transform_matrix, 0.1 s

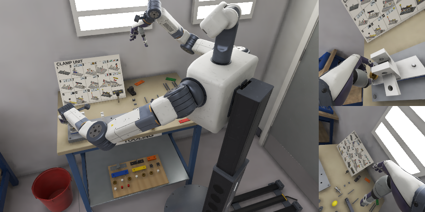R 591 -74 462, 0 0 -100, 100 0 0, 96, tips 15 -12 123, 21 106 124, 4 106 125, -13 107 122, -28 104 102. L 692 378 63, 1 0 -100, -97 26 -1, 5, tips 2 -33 125, 29 -60 126, 7 -44 70, -10 -41 62, -22 -41 56. Base. Camera -319 777 1015, 51 -58 -63, -74 -67 2
right matrix: 0.000 1.000 0.000 0.591 1.000 0.000 0.000 -0.074 0.000 0.000 -1.000 0.462; gripper: 0.096; thumb: 0.015 -0.012 0.123; index: 0.021 0.106 0.124; middle: 0.004 0.106 0.125; ring: -0.013 0.107 0.122; little: -0.028 0.104 0.102
left matrix: -0.255 -0.967 0.013 0.692 -0.967 0.255 0.002 0.378 -0.005 -0.012 -1.000 0.063; gripper: 0.005; thumb: 0.002 -0.033 0.125; index: 0.029 -0.060 0.126; middle: 0.007 -0.044 0.070; ring: -0.010 -0.041 0.062; little: -0.022 -0.041 0.056
base: 0.000 0.000 0.000

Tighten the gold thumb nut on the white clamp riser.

right matrix: 0.000 1.000 0.000 0.592 1.000 0.000 0.000 -0.073 0.000 0.000 -1.000 0.462
left matrix: -0.256 -0.967 0.012 0.693 -0.967 0.256 0.002 0.379 -0.005 -0.012 -1.000 0.062; thumb: -0.003 -0.032 0.125; index: 0.034 -0.062 0.126; ring: -0.010 -0.041 0.063; little: -0.021 -0.041 0.055
